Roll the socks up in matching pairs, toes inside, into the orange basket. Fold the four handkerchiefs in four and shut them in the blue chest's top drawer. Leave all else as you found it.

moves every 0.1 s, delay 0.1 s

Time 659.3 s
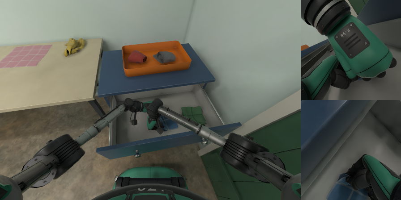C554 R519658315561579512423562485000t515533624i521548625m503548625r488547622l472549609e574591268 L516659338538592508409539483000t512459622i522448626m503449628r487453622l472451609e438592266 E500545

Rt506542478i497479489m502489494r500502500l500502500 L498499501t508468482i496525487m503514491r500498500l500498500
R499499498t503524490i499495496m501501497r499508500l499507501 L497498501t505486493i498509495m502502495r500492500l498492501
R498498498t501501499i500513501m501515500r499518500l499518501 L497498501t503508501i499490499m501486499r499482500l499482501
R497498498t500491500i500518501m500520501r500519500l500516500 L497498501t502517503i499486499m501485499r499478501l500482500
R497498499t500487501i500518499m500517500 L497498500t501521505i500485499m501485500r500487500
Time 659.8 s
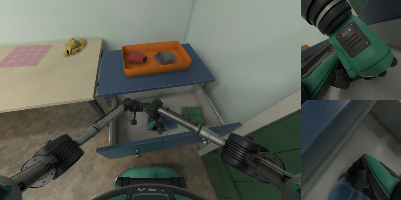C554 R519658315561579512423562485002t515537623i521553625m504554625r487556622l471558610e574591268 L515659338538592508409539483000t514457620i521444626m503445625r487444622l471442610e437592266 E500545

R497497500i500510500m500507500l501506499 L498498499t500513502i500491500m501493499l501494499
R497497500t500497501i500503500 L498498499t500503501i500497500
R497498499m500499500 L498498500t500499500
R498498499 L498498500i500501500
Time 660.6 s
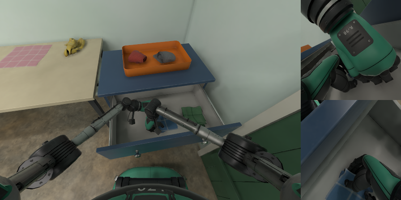C554 R517657314561579511423562485028t515525625i521569625m504569625r487569622l472570609e573591268 L513657338538592508409539483028t515475625i521432625m504431625r487432622l472429609e435592266 E500545

R489489497m500502500l500503500 L489488499t500502500l500498500
R487487497i500501500 L487486499
R487485498t500498500i500501500m500502500r500501500l500502500 L487485499t500504500i500496500m500497500r500496500l500496500
R490476499499500504500t500494500i500506500m500506500r500506500l500506500 L489476499499500501500t500506500i500494500m500494500r500493500l500494500
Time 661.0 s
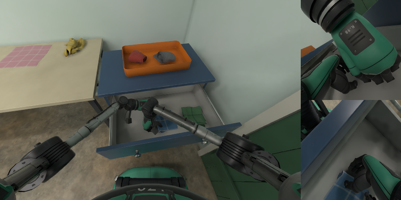C554 R514654313561579511423562485033t515523625i521571626m504571625r487572622l472573609e571591269 L510654338538592508409539483034t515478624i521429625m504428625r487429622l472426609e430591264 E500545

R493466499499501508500 L492467499
R495461499498501510500m500504500 L493462500499500502500
R495461499498500510500 L493462500499500502500
R495461499498500510500 L493461500499500502500e480486505
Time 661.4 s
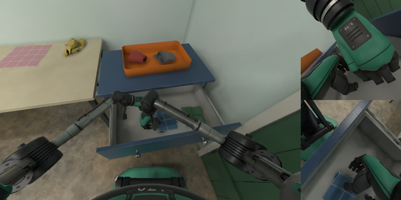C554 R509640313553584510417554485045t515517625i521577626m504577625r487577622l472579609e573590270 L505641337536593507409537483045t515483624i521423625m504423625r487422622l472421609e422589263 E500545

R495464499498500510500 L493464499499500502500
R497477500498500506500 L496477499
hold
R500499500
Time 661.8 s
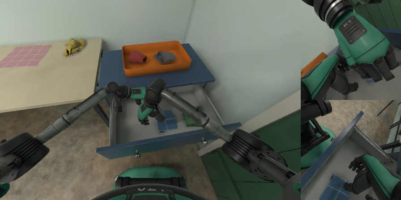C554 R507627312541591508411542483045t515517625i521577626m504577625r487578622l472579609e576589270 L502627337534594507408534482045t515483624i521423625m504422625r487422622l472420609e415584265 E500545

L500500501
R501498500500500501500 L499499500
R507491502499500504500 L493500498500500501500
R515482504499500508500 L487500495
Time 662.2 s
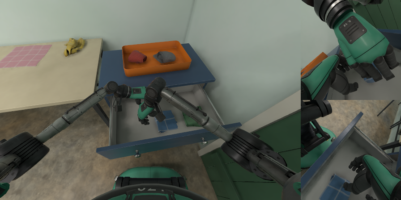C554 R507626312542591508411542483045t515517625i521577626m504577625r487578622l472579609e576589270 L502627337534594506408534482045t515483624i521423625m504422625r487422622l472420609e415584265 E500545

R519478506498500510500 L484500495500500502500
R519477506498500510500 L484501495
R518478506498500510500 L483501494499500501500
R519478507498501510500 L484502493499500502500
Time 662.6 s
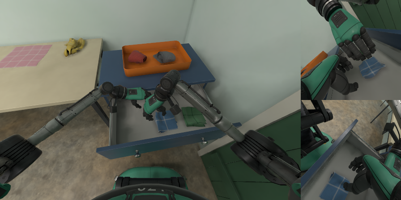C554 R514618314529596506406529482045t515517625i521577626m504577625r487578622l472579609e583588268 L496627335532595507407532482045t515483624i521423625m504422625r487422622l472420609e411582262 E500545

R522477513498503509500 L489507492499500503500
R525476521499505507500 L495514489499500504500
R527476525499506507500 L497518488499500505500
R527476525499506507500 L497517487499500505500
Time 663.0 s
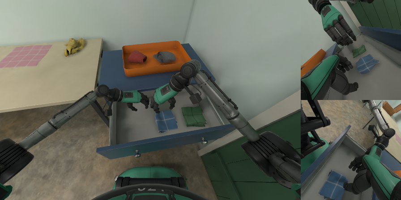C554 R522609320516599503402516485045t515517625i521577626m504577625r487578622l472579609e590586267 L491630332528596505406528482045t515483624i521423625m504422625r487422622l472420609e408582260 E500545

R527477524499506507500 L497516487499500504500
R526476524499506507500 L497517487499500504500
R526476525500506507500 L497518488499500505500
R525478523500506506500 L497516489500500505500
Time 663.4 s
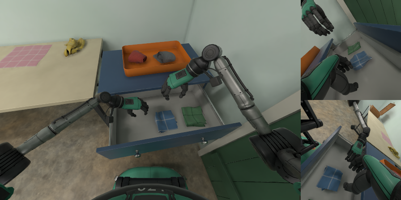C554 R533599330505600500400505493045t515517625i521577626m504577625r487578622l472579609e594582269 L490638326522598504404522481045t515483624i521423625m504422625r487422622l472420609e407582257 E500545

R516486514 L498509493500500503500
hold
R500499500500500500500 L500500499
hold
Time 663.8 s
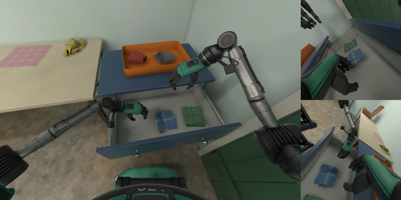C554 R540592336500600500400500498045t515517625i521577626m504577625r487578622l472579609e595579271 L489642323517598503403517481045t515483624i521423625m504422625r487422622l472420609e406583256 E500545

R500500500
hold
hold
L501499500
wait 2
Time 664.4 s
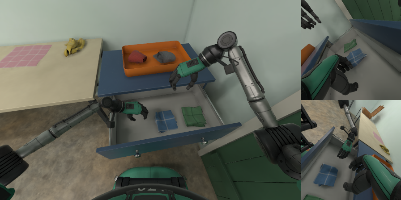C554 R540593336500600500400500499045t515517625i521577626m504577625r487578622l472579609e595579271 L489642323517598503403517481045t515483624i521423625m504422625r487422622l472420609e406583256 E500545

L500500500
hold
Lt500501500i500498500m500501500
Lt500507501i499491501m500510497r501506498l500501500
Lt500517501i496482501m501528479r501523488l503516497
Lt500524499i495478499m502529463r502534468l506536482
Lt501521498i496482497m502519459r502528455l506538460
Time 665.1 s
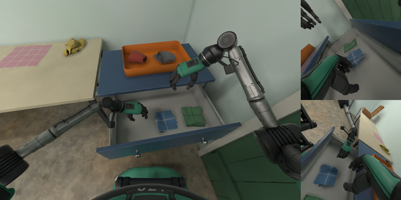C554 R540593336500600500400500498045t515517625i521577626m504577625r487578622l472579609e595579271 L489642323517598503403517481051t515491625i520412626m504437618r488432618l473426609e406583256 E500545

Lm501507476r502514463l502520458
Lt500505499i499496499r501503482l500503473
Lm500501495l500499492
Lr500499495l501500496
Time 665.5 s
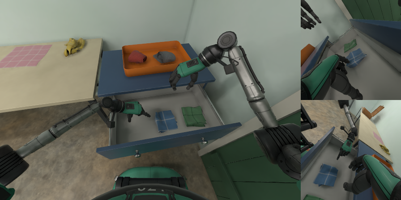C554 R540593336500600500400500499045t515517625i521577626m504577625r487578622l472579609e595579271 L489642323517598503403518481071t515512623i516394624m506457579r490461571l478461563e406583256 E500545

hold
L501500500t500495501i500503501
L506500501500500501500t500489502i500508502
L511501501499500502500t500485501i500511501
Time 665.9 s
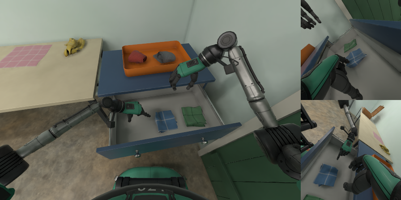C554 R540593336500600500400500499045t515517625i521577626m504577625r487578622l472579609e595579271 L489642323517598503403517481070t515512623i515395624m506457575r490460566l479461560e406583256 E500545

L513501502499500503500i500512501
L514501502500500503500i500511500
L513502502500500503500i500512500
L513502501500500503500t500498498i500511499
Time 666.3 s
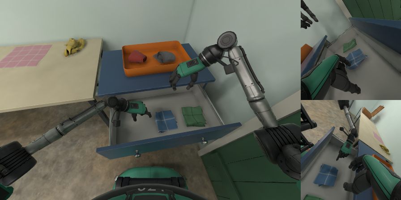C554 R540593336500600500400500499045t515517625i521577626m504577625r487578622l472579609e595579271 L493643324514599503403514481048t515496627i515408626m506457575r490460566l479461559e410584259 E500545

L513501502500500503500t500492500i500511500
L514501502500500502500t500488500i500511500e509500510
L513502502499500502500t500489500i500505500
L513502502499500503500t500490500i500505500
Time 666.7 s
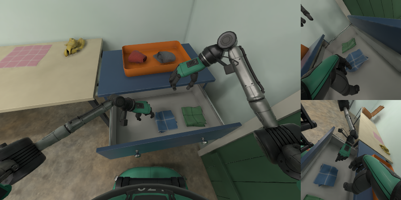C554 R540593336500600500400500498045t515517625i521577626m504577625r487578622l472579609e595579271 L500644325510599502402510481032t515489625i515425625m506457575r490460566l479461559e414585262 E500545

L513501501500500503500t500502500i500501500
L513501501500500503500t501490498i501514497m500499498r500500499l500499499
L513502502t500498500i499501500m500499500r500501500l500499500
L514501502500500502500t500496500r500500501
